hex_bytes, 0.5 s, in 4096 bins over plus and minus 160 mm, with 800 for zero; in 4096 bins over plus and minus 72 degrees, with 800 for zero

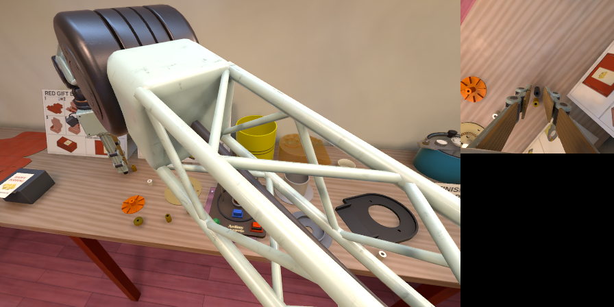R -423 496 584, 0 100 0, -36 0 93, 31. Base. Camera 545, -2 62 78, 100 3 0

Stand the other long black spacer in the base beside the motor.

7FC7FA8C68067FE800FFF800800800
